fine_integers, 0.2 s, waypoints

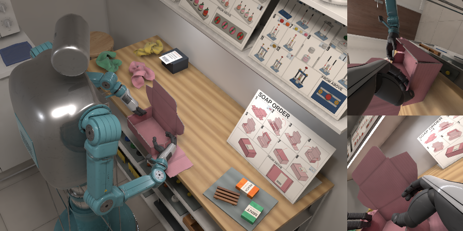R 376 -97 875, 22 97 -9, 97 -21 11, 46, tips 18 17 124, 21 78 125, 6 77 125. L 392 101 872, 59 -2 -81, 2 100 -1, 10, tips 17 -35 124, 21 -60 124, 5 -60 124. Base. Camera -255 -1020 2170, 42 56 -72, 81 -58 2
37629,-9672,87491,-13941,-12448,-13952,4577,1780,1680,12415,2132,7777,12532,619,7737,12492,39156,10118,87160,219,25158,-268,960,1745,-3527,12357,2140,-5961,12433,460,-6015,12420,0,0,0

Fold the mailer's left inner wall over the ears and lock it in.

37651,-9695,86999,-13962,-12346,-13899,4678,1523,1591,12403,2129,7792,12532,425,7777,12507,38561,9506,88737,-616,26588,-509,2103,1645,-2827,12457,2143,-6483,12446,460,-6615,12520,13,-10,-3
